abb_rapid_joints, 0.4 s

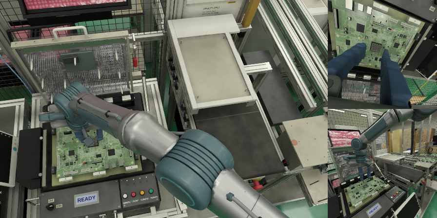R joints -41 74 44 3 56 39, 613 516 1003, 4 10 -99, 0 100 10, 41. Torso joints 395. Camera 219 367 1841, 47 -14 -87, -19 -98 5
MoveAbsJ [-40.7,74.1,43.9,3.2,56.4,38.9], vmax, fine, tool0;
g_MoveTo 41.3;
Set_torso [394.9];

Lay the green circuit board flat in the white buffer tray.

MoveAbsJ [-40.2,83.5,31.3,3.3,58.8,38.6], vmax, fine, tool0;
